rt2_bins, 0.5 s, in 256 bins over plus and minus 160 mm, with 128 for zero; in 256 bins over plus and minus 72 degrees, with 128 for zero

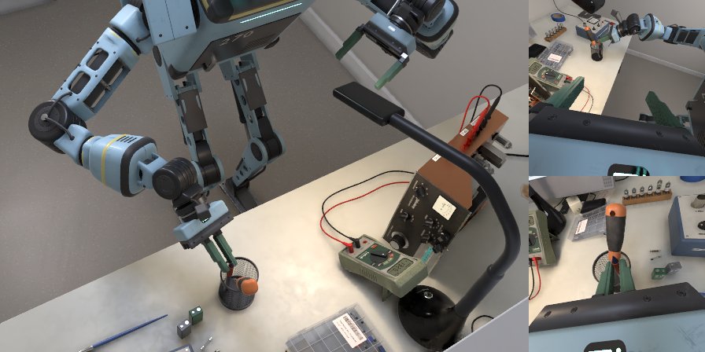R 610 -352 129, 80 17 -57, 21 -98 1, 11. L 412 86 328, 16 -86 -49, -99 -17 -3, 110. Camera 1102 -701 1259, -46 38 -80, 52 85 10

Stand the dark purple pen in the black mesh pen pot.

0 128 128 129 128 128 128 181 128 128 128 128 128 128 0
